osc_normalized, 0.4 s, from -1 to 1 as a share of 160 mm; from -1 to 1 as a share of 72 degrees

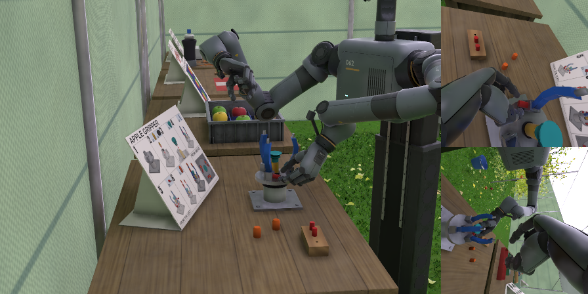R 515 -155 1176, 47 57 -68, -64 75 18, 16, tips 16 24 123, 26 69 125, 6 44 75, -13 40 66. L 486 25 961, 37 -75 -55, -58 -65 50, 11, tips 17 -27 123, 25 -65 125, 6 -44 75, -13 -41 66. Base. Camera 1457 1176 1510, -52 -80 -29, -83 55 -2

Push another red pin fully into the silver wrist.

[0.000, 0.000, 0.000, 0.000, 0.000, 0.000, 0.67, 0.000, 0.000, 0.000, 0.000, 0.000, 0.000, 0.000, 0.000, 0.000, 0.000, 0.000, 0.000, -0.031, 0.062, 0.046, 0.000, 0.000, 0.000, 0.77, 0.000, 0.000, 0.000, 0.000, 0.000, 0.000, 0.000, 0.000, 0.000, 0.000, 0.000, 0.000, 0.000, 0.000, 0.000]
